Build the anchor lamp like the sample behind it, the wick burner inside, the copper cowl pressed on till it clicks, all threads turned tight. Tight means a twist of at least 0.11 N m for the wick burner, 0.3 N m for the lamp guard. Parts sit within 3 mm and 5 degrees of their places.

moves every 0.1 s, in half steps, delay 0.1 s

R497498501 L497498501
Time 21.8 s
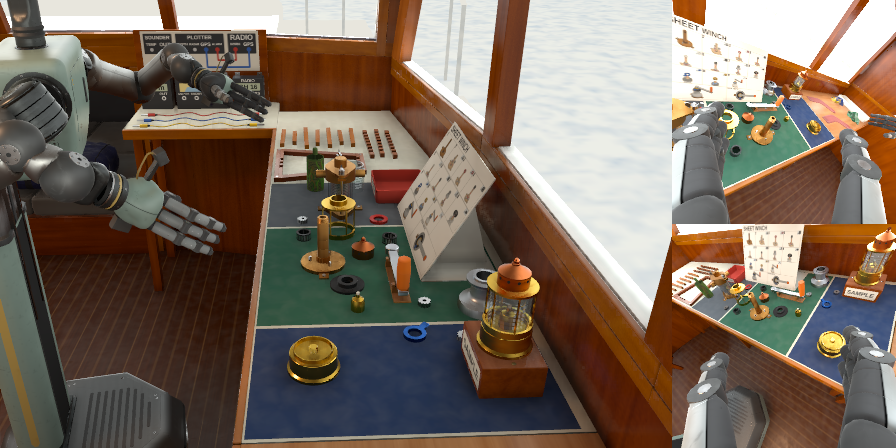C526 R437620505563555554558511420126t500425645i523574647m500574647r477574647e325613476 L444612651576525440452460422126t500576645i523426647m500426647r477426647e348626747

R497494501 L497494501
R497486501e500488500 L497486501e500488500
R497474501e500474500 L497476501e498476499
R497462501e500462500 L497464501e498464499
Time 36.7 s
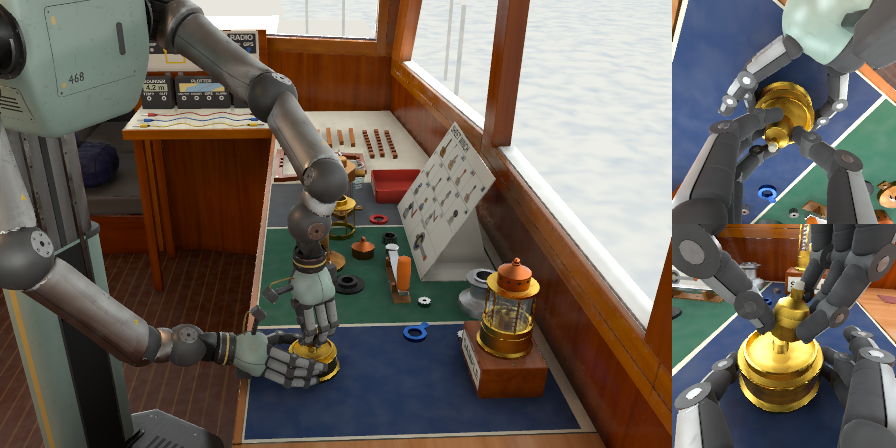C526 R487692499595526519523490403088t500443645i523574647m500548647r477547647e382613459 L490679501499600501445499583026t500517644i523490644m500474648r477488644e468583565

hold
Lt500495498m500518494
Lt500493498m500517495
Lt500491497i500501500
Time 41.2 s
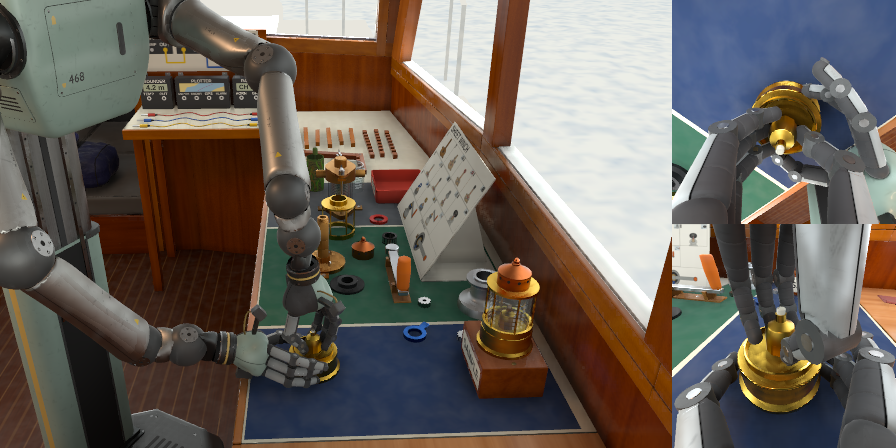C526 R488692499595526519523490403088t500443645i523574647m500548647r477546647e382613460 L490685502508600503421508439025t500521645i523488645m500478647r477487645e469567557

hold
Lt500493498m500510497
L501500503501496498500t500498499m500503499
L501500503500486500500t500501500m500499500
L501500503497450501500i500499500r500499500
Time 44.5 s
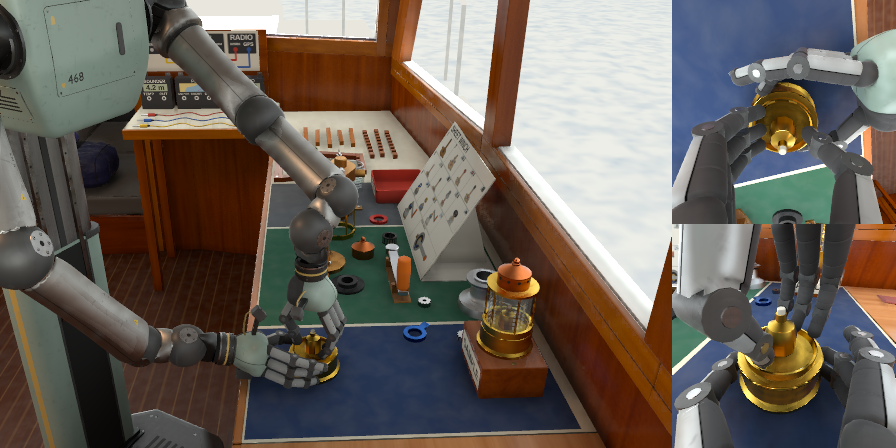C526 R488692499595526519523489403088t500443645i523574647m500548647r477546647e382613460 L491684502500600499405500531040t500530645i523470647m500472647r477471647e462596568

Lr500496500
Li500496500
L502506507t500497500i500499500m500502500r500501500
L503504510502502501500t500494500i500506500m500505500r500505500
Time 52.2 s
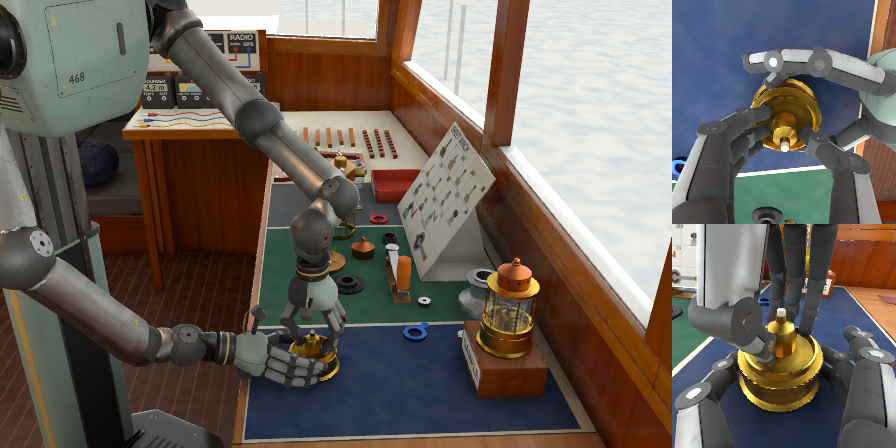C526 R487692499595526520523489403088t500443645i523574647m500548647r477546647e382613459 L491685504500600500401500517031t500526645i523477646m500477647r477468647e461598570

L496498499500508500500t500495498i500502499m500503499r500504499
L496498499500508500500t500487495i500506498m500507497r500509498
L494498498499514502500t500480492i500510497m500512496r500513497
L494498498499552502500
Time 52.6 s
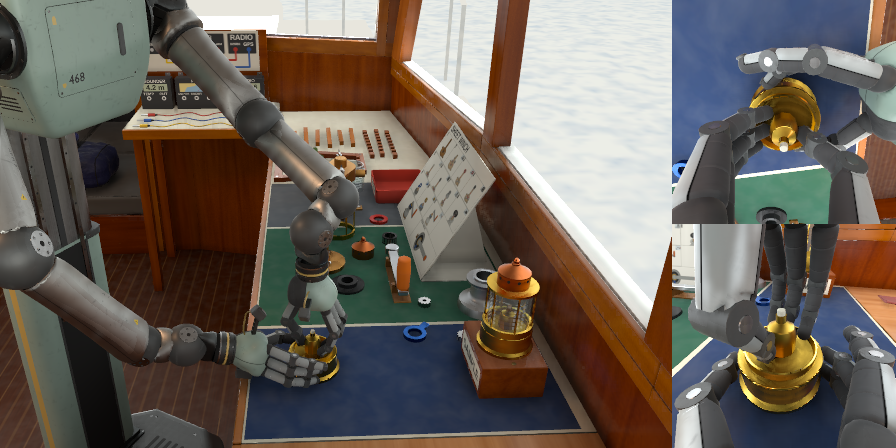C526 R487692499595526520523489403088t500443645i523574647m500548647r477546647e382613459 L491685504500600501402500521027t500523644i523480646m500478646r477468647e461598569

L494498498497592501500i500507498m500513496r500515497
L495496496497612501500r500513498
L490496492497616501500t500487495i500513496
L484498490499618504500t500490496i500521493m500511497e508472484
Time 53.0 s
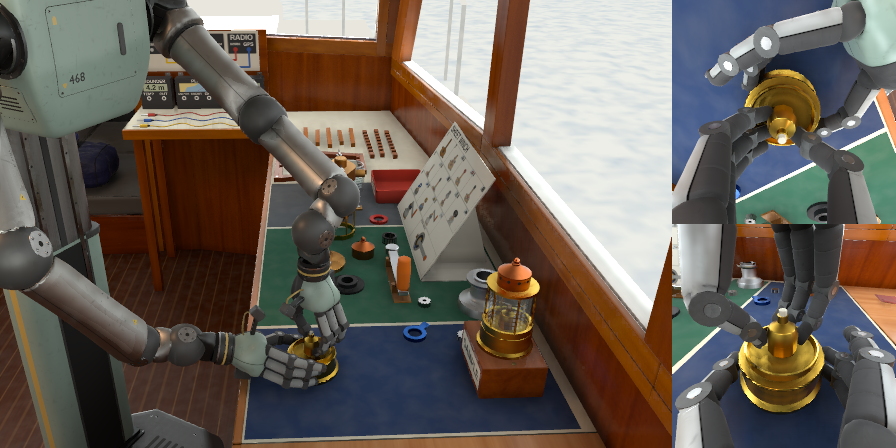C526 R487692498595526518522489403088t500444645i523574647m500550647r477547647e381613459 L493685505501600501427500568014t500514642i523478646m500482645r477477645e463595569

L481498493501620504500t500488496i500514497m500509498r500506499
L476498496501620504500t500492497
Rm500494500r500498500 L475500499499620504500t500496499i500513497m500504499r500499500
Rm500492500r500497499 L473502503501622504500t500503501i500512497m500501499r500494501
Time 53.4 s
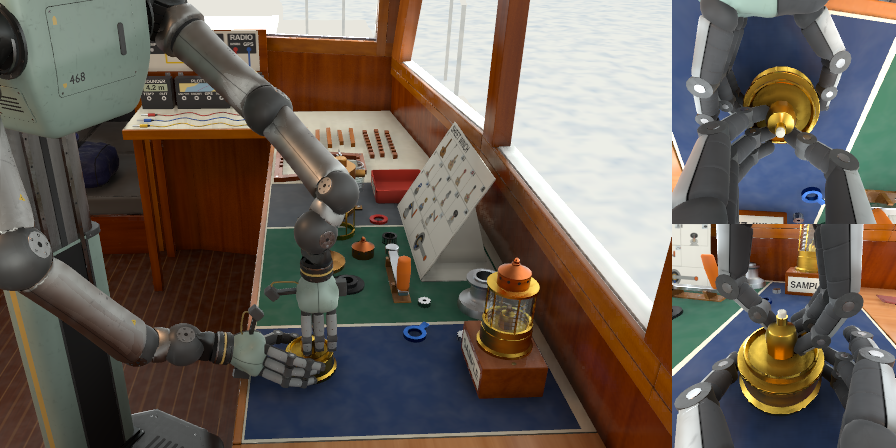C526 R486691499595526519523489403088t500443645i523574647m500549647r477547647e381613458 L494685503502600500501500600004t500507640i523475647m500486645r477485644e466590567

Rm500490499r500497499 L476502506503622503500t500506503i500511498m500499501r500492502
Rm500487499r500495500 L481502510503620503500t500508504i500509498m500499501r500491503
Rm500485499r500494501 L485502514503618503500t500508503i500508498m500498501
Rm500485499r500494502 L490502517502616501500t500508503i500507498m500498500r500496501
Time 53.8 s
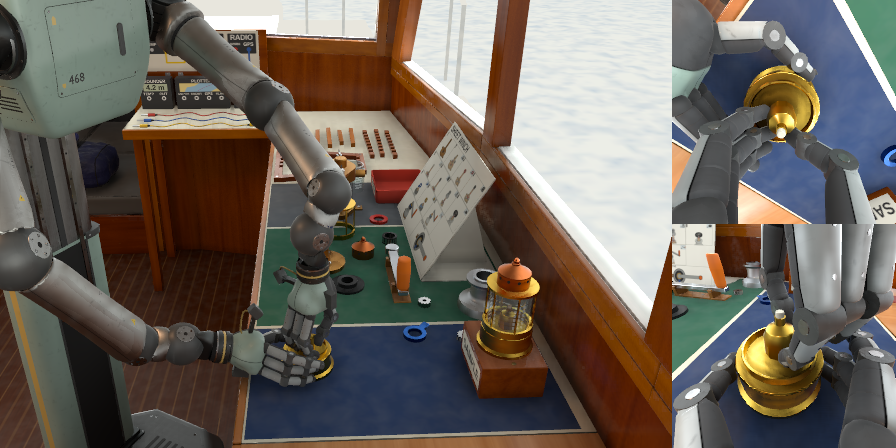C526 R486692500594526521524490404088t500442644i523574647m500547646r477547645e381613459 L492685501501600500577499563008t500510641i523476648m500485646r477479645e466587565

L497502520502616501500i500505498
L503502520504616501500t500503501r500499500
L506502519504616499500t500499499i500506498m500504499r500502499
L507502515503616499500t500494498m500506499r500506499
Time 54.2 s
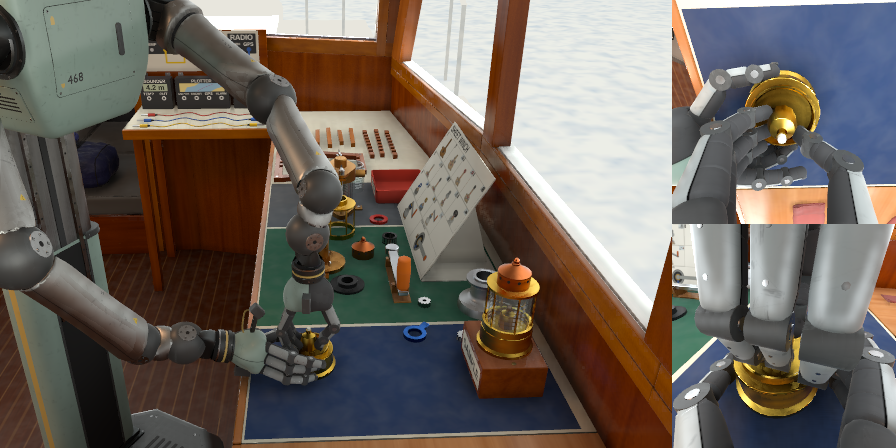C526 R487692501594526520523490403088t500440644i523574647m500546646r477545647e382614460 L490685502500600499599500484021t500518644i523478647m500479647r477472647e468584565

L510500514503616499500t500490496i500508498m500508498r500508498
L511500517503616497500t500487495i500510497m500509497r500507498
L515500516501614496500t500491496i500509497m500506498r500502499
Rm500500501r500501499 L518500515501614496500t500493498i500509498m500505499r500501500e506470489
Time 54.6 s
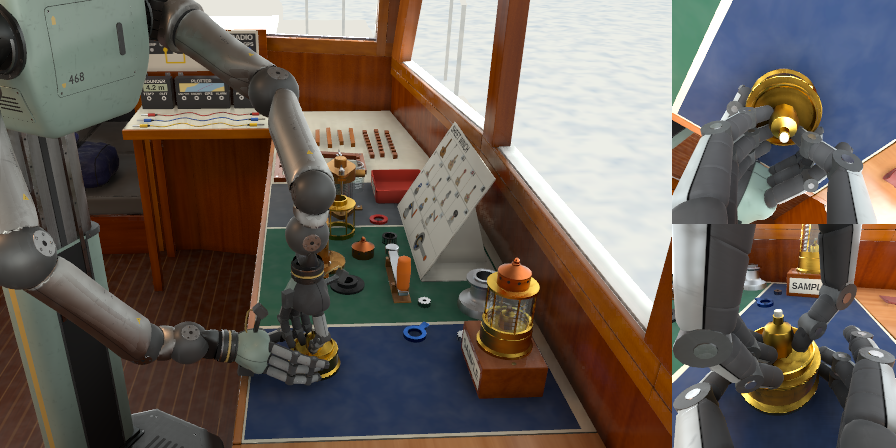C526 R488691500595525519522490403088t500441645i523574647m500546646r477545647e383614460 L489685502499600499553500415015t500516643i523479647m500483646r477479645e469580564

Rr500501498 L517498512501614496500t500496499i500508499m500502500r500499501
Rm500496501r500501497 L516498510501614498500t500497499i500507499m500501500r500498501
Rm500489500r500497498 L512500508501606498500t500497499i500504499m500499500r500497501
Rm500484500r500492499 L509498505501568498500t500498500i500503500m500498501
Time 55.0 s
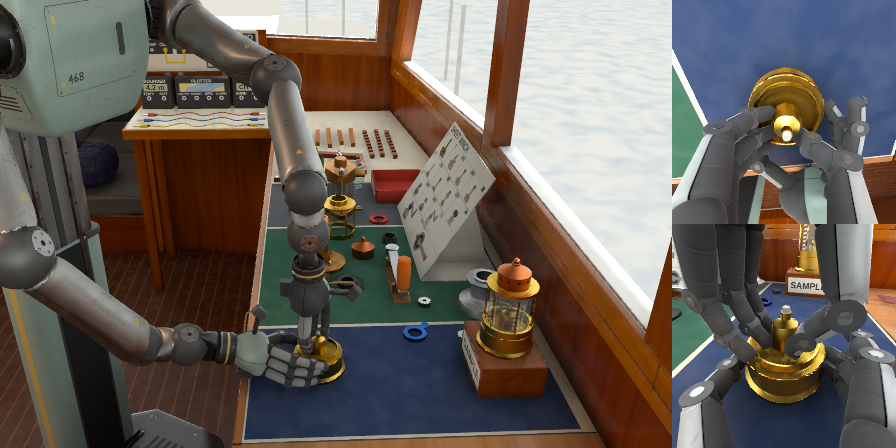C526 R488692499595526519522490403087t500449646i523574647m500553647r477551646e382614460 L489685503499600500472499404013t500517644i523481647m500486645r477479645e471574562

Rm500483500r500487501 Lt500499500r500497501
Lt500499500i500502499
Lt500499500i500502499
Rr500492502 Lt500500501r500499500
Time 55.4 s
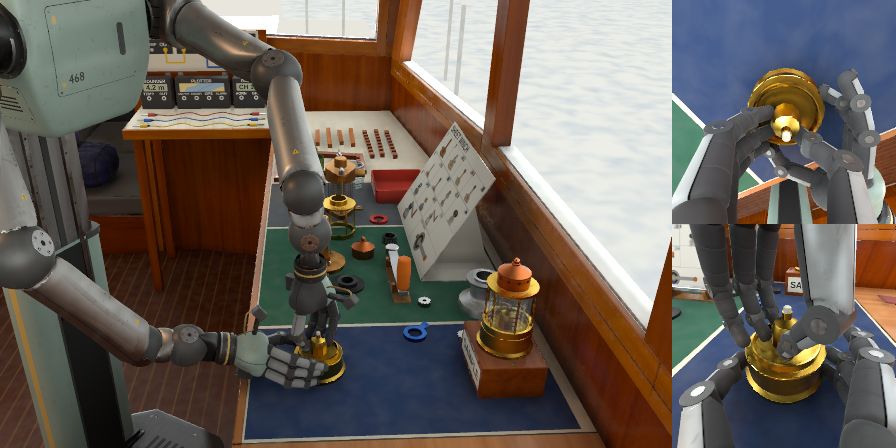C526 R488692499595526519523490403086t500449646i523574647m500553647r477550646e382613460 L490685503500600500445500416016t500518644i523480647m500484646r477476646e471571562

Rr500490503 Lt500499500i500501500r500500499
L504498501500490500500t500500499i500500501r500501500
Rr500486501 L502498501498452499500t500500499i500499500m500499500r500499500
Rr500483500 L502498501499414497500t500500499m500498500
L501498503501396498500t500501500i500498500r500498500
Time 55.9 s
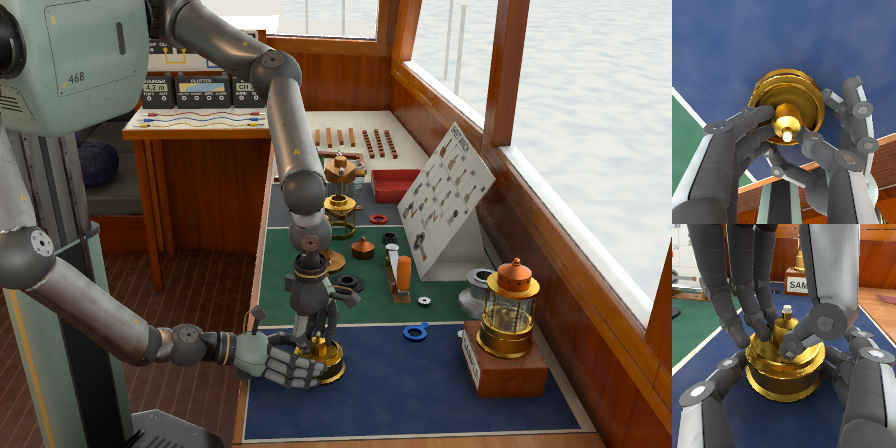C526 R488692498595526519522489403086t500449646i523574647m500553647r477550648e382613459 L490685503500600500459499409018t500520644i523480648m500484646r477476646e471572562

L502498505500392500500t500502500i500496500m500496500r500496500
L504498508500390500500t500506500i500492500m500491500r500493500
L506500508501390498500t500507499m500489500r500493500
L503500510501390498500t500505499i500491500m500488500
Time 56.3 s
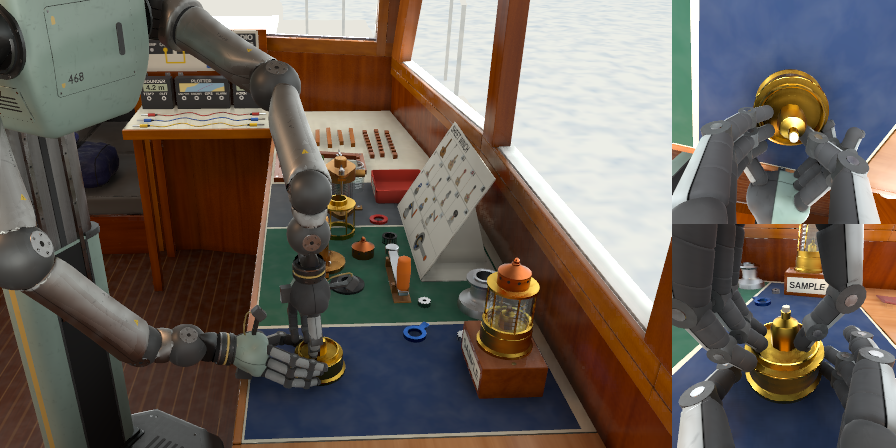C526 R488692498595526519522489403086t500448646i523574647m500552647r477549648e382613460 L490685502500600499536500407028t500527645i523479647m500481646r477473646e470578564

L499502510500390500500t500503499i500489501m500490501r500499501
L497502508500388500500t500500499i500487501m500490501r500501500
L494504504500390500500t500498499i500486502r500502500
L494504500500390500500t500496499i500491501m500492501r500503500
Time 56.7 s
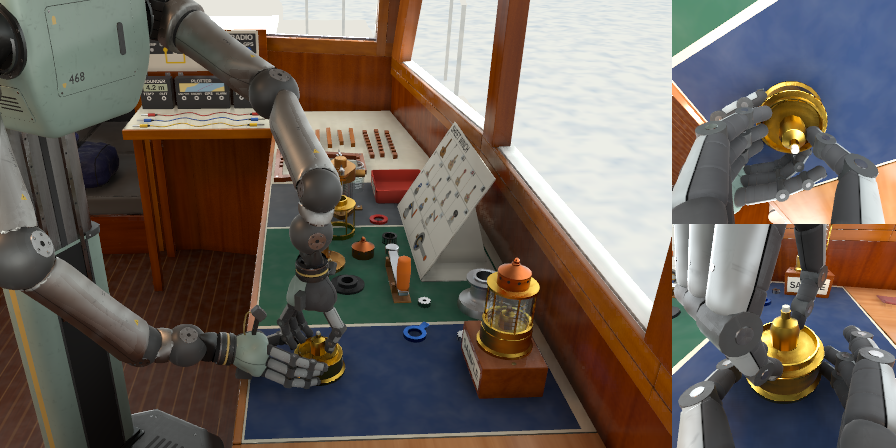C526 R488692498595526519522489403086t500448645i523574647m500552647r477549648e382613459 L491684503501600500593500463043t500534645i523475645m500474645r477468647e469582565

L496502501498392499500i500501500m500491502r500503500
L496500501498392499500t500496500i500504500
L499500502500390500500t500496500i500505500m500491503
L501502503500392500500t500498501r500504500
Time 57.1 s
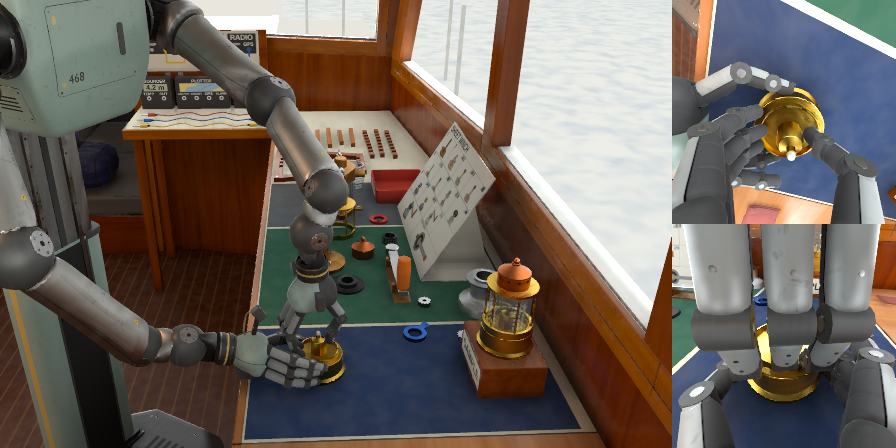C526 R488692498595526519523489403086t500448645i523574647m500552647r477549648e382613459 L491685503500600500590500543041t500531644i523469646m500472645r477469647e467586565

L503502503500392500500
L504504508501390498500r500508499
L503502510501390498500r500511498
L504502514503390499500m500496501r500514498
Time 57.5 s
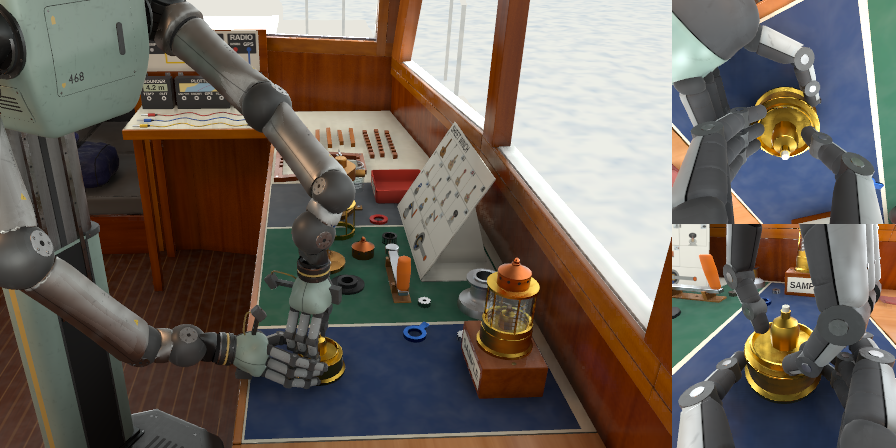C526 R488692498595526519523489403086t500448645i523574647m500552647r477549648e382613460 L492684502499600500531500595043t500529645i523472646m500469647r477464648e465589566

L503502516502390501500m500499501r500516498
L502504518503390499500t500495499i500504500m500504499r500506499
L500504519503396499500t500489497i500507499m500509498r500509498
L493504514502434501500t500483494i500509498m500512496r500513497
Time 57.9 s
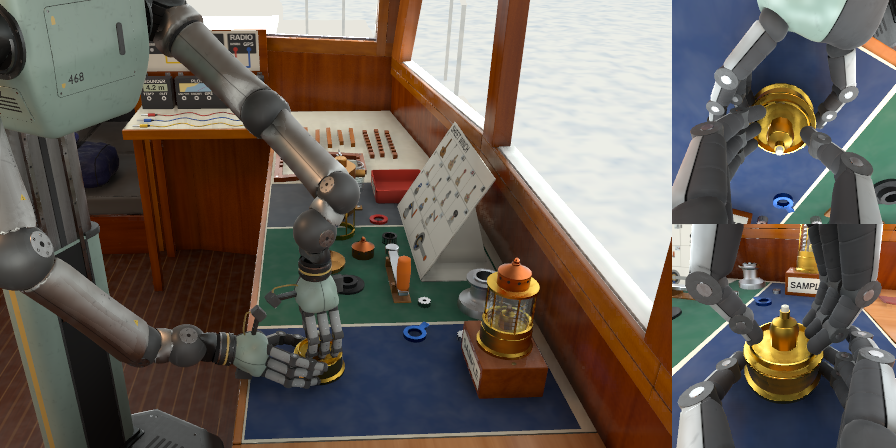C526 R488692499595526520523489403086t500448645i523574647m500551647r477548648e382613459 L493684503500600499452500588044t500528645i523472646m500466648r477461648e464593568

Lt500487496i500506499m500509498r500513498
Lt500509502i500496501m500503500r500514499
Lt500515504m500502500r500516499
L494500506t500508504i500499501m500501500r500503499
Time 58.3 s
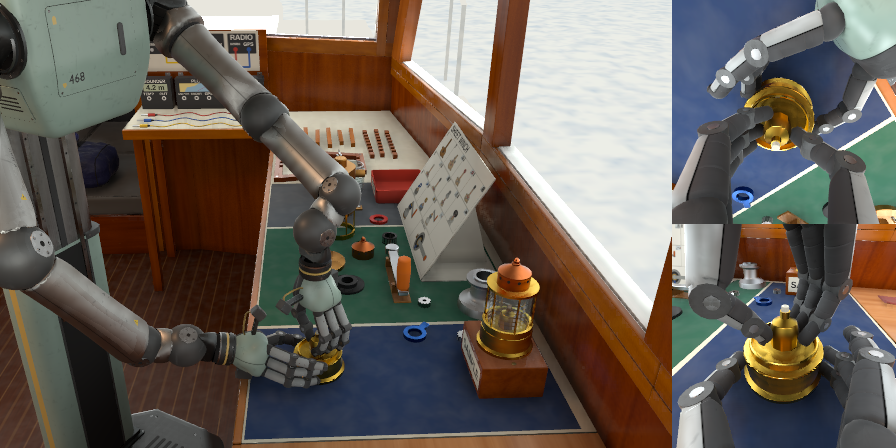C526 R487692499595526520523489403086t500448645i523574647m500551647r477548648e382613459 L493685504500600500428500570028t500516641i523478645m500470647r477461647e464595570

Lt500503501i500504500m500500499r500501499
L494500506501504503500t500502501r500500499
L494500504500508500500i500505500m500501500
L495500502500508500500t500503501i500504500m500501500r500501500
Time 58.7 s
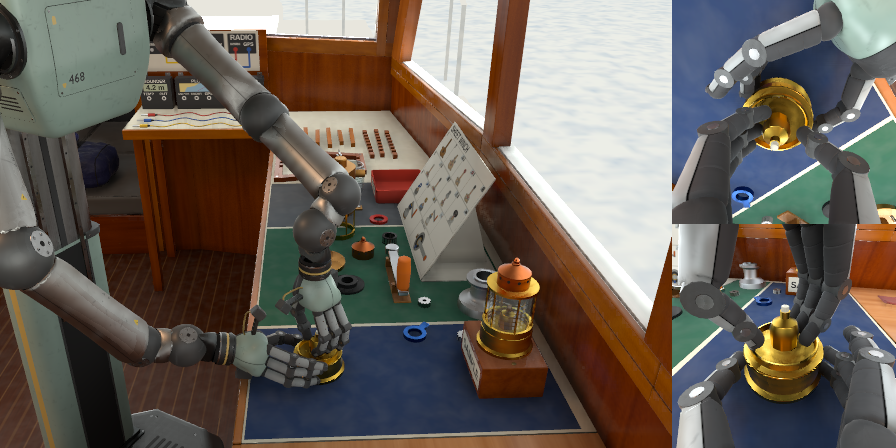C526 R487692499595526520523489403086t500448645i523574647m500551647r477548648e382613459 L492685504500600500429500571037t500524644i523478646m500468647r477459647e464595569

L494500504500506500500t500501501i500499500m500501500
L497500503500506500500t500490497i500504498m500506498r500507499
L497500503499508502500t500479492i500510496m500513497r500513498
L495500502499514502500t500472487i500515495m500517496r500518497
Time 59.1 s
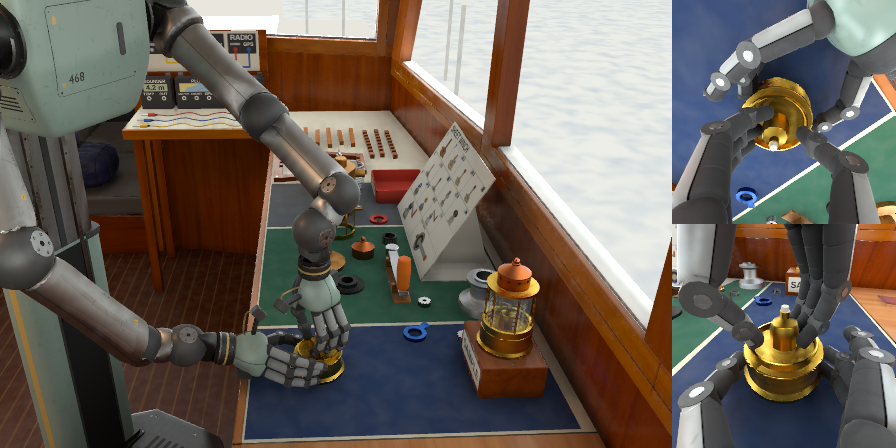C526 R487692499595526520523489403086t500448645i523574647m500551647r477548648e382613459 L492685505500600500432500573036t500522644i523480646m500468647r477459647e464595570

L496500501500550500500t500479490i500513496
L494498498500590500500t500481491i500514496m500518496r500520497
L493498495499610502500
Rr500499499 L488500492501616504500i500515495m500518496
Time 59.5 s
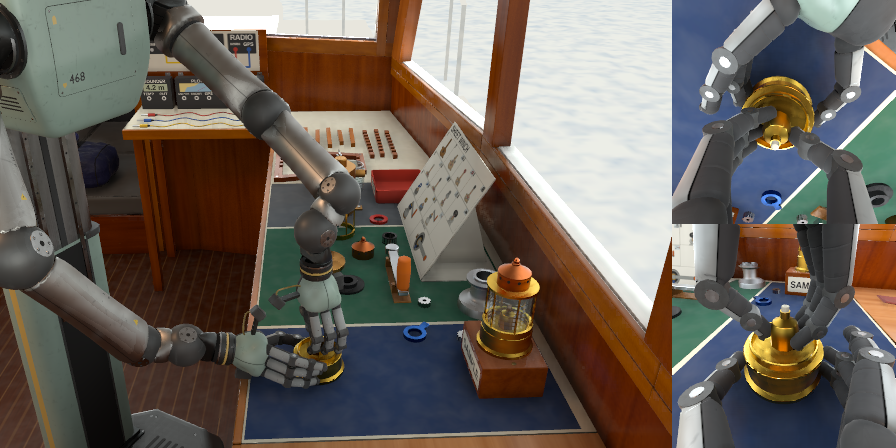C526 R487692499595526519522489403085t500448645i523574647m500550647r477547647e382613459 L494685505501600501460500592024t500513641i523483645m500471646r477461646e465593569

Rr500501499 L482500491501620504500t500480490
Rt500517499r500503499 L478500496501622504500
L479500499501624504500
Rr500497501 L480500501502622505500
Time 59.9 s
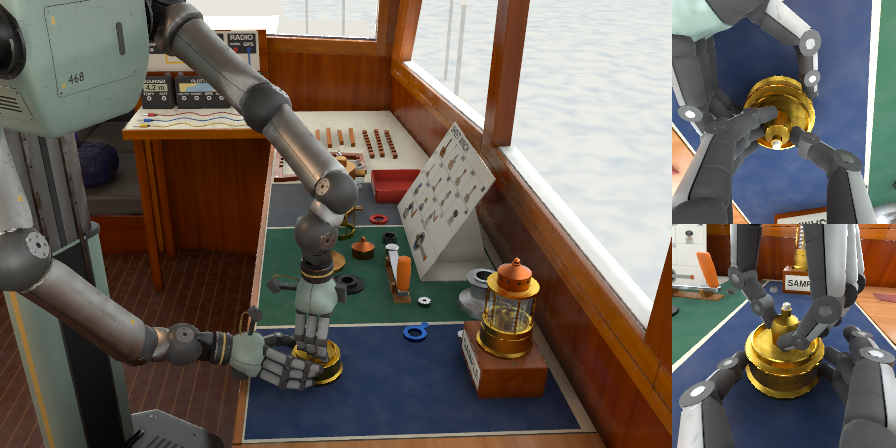C526 R486692498595527517521489403085t500449646i523574647m500552646r477549645e381613459 L494685502502600500538499592024t500514642i523484646m500472646r477462647e465589566

Rt500518499m500482501r500491503 L482502502503622503500
L482502502503622503500
L483502507503620503500
Rr500492500 L482502508504620501500e506478489
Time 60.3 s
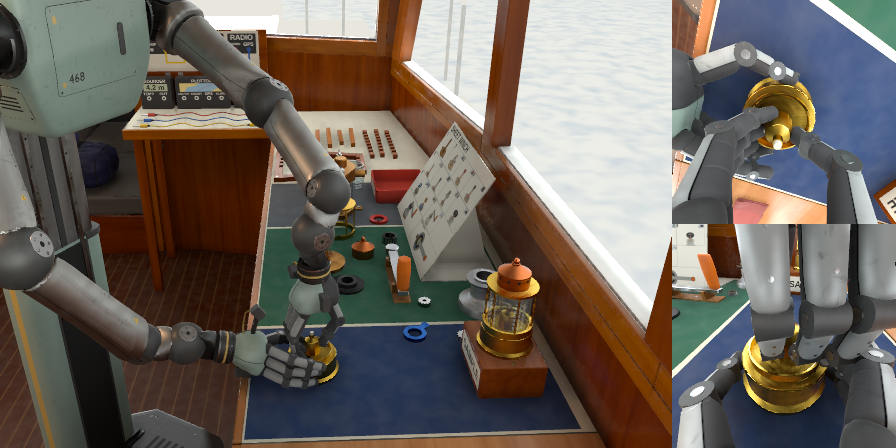C526 R487692499595526518521490403088t500448646i523574647m500553646r477552646e382614460 L493685501501600499594499534024t500514642i523484646m500473646r477463647e466586564

Rm500484501r500488500 L487502512504620501500
Rr500487500 L490502516504620501500
Rm500487501r500485500 L495502520504620499500
Rt500521499r500483499 L497502520505620498500
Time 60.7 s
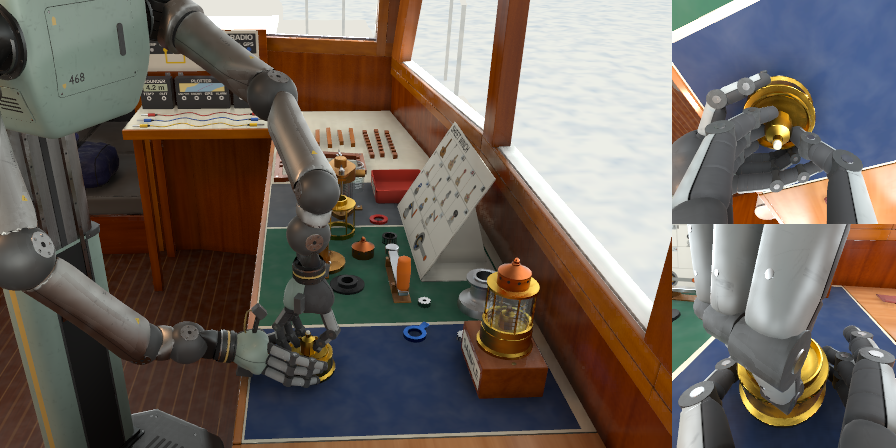C526 R488692500595526518521490403086t500446646i523574647m500550647r477549646e382614460 L490685500500600498589499454024t500514642i523484646m500473646r477463647e469581564

Rm500491500r500482499 L499504521505618498500
L503504522505616498500t500477488m500515496
L505504523503604497500
L505504523503590497500i500511496m500513496r500515497
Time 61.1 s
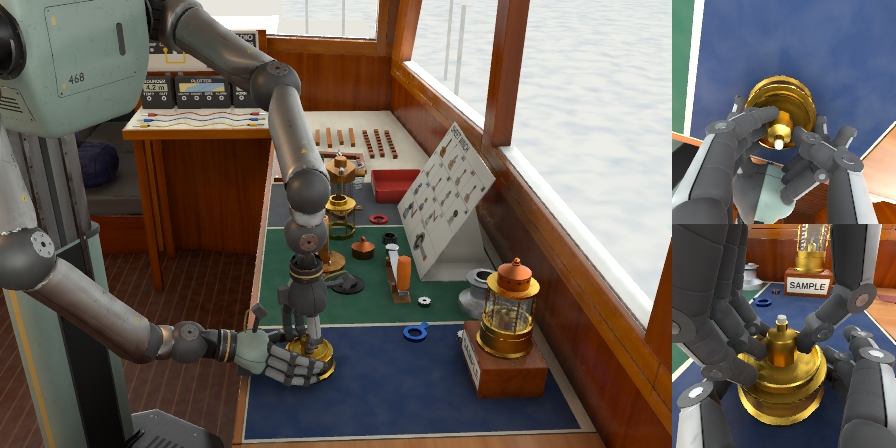C526 R488692500595526517521490403087t500444646i523574647m500549647r477547646e382614460 L488684501499600498527499404024t500516642i523486645m500474646r477464647e470577564

Rr500498501 L506504524503582497500
Rr500498502 L505504521503582497500
L507504522504582495500
Rr500494502 L504506518503576497500
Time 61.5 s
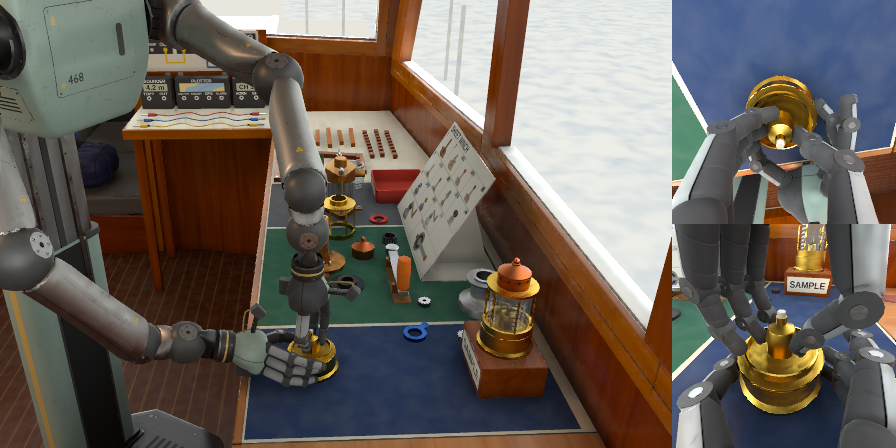C526 R487692500595526518521490403088t500444645i523574647m500550647r477548646e382614460 L489684502499600498471498404024t500516643i523486645m500475646r477465647e472573563

Rm500489500r500491501 L508506520503550497500
Rr500489500
hold
L505504517501510496500
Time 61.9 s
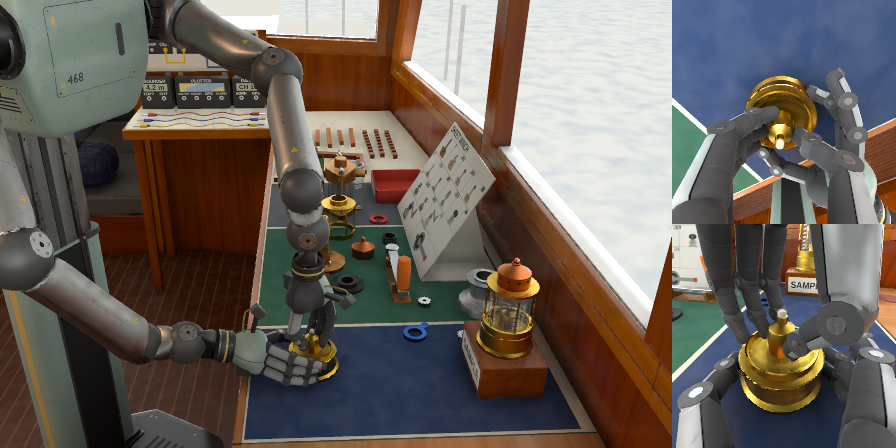C526 R487692500595526518521490403088t500444645i523574647m500550647r477548647e382614460 L489684503498600499442498418024t500516643i523486645m500475646r477465647e472571562

hold
hold
L505504515501506496500t500481491i500508497m500509497r500510498
L505502515501504496500t500493497i500503499m500503499r500503499
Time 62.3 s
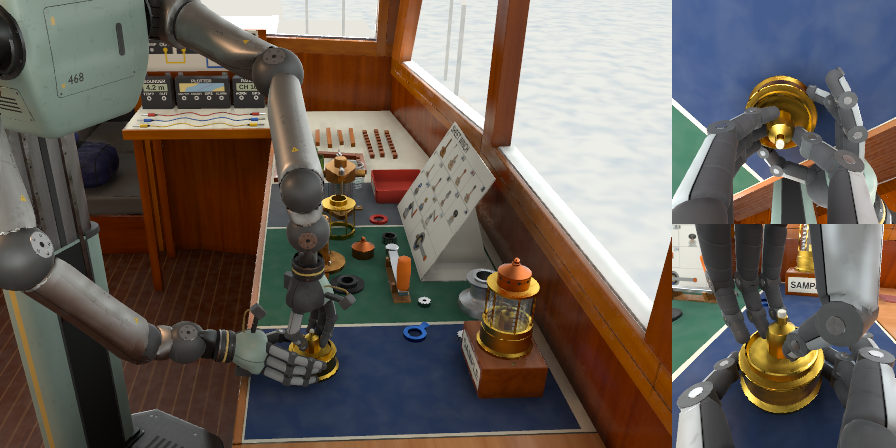C526 R487692500595526518521490403088t500444645i523574647m500550647r477548647e382614460 L489684503498600499442498419024t500516643i523486645m500475646r477465647e472571562

L503500516501504496500t500501500i500499500m500499500r500499500
L503498516501502496500
L500498513503500497500t500499500i500498500m500498500r500498500
L497498508503492499500t500498499i500498500m500498500r500498500
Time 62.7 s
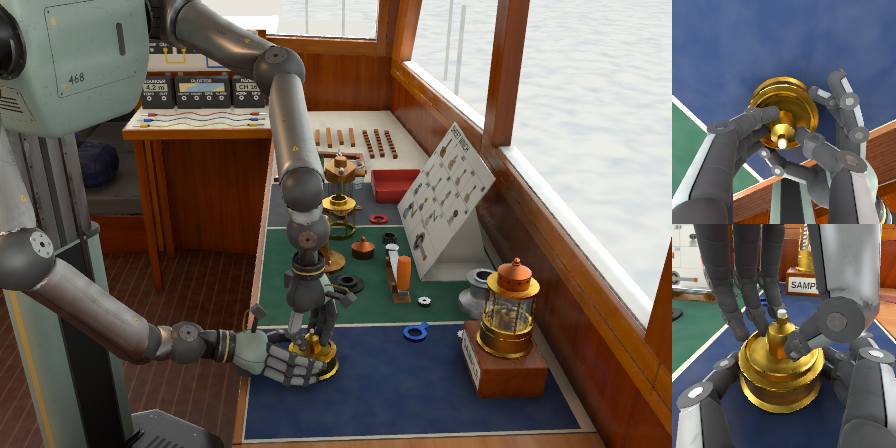C526 R487692500595526519522490403088t500444645i523574647m500550647r477548647e382614460 L489684503499600499443499418029t500521643i523486645m500474646r477465647e473570563

L497498501500458500500t500499499i500496500m500496500r500496500
L494500498500420500500t500504499i500491500m500496500r500496500
L498498495501402498500t500508500i500486500r500497500
L498498493501398498500t500509501i500489501m500499501r500499500
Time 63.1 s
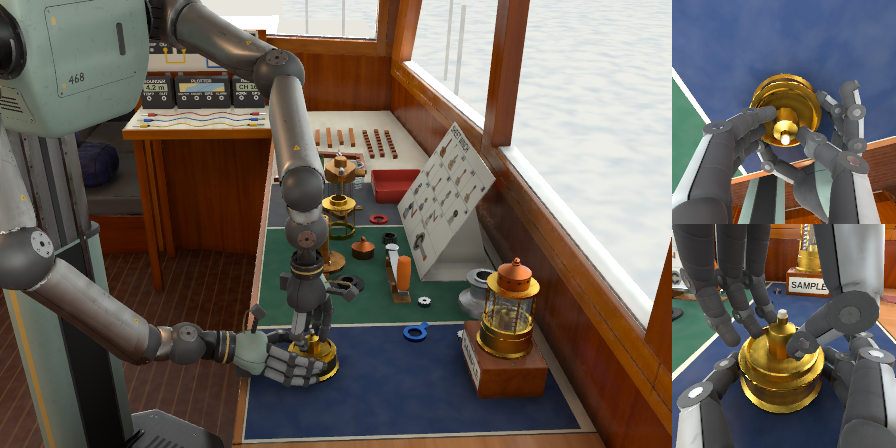C526 R487692500595526519522490403088t500444645i523574647m500550647r477548647e382614459 L488684503499600500472500404034t500523643i523481646m500471646r477462647e472573564

L498498493498398499500m500501501r500501500
L498500493498396499500t500504501i500498501r500502500
L501498496500398500500t500501501m500501500r500503500
L501498496500404500500r500504500
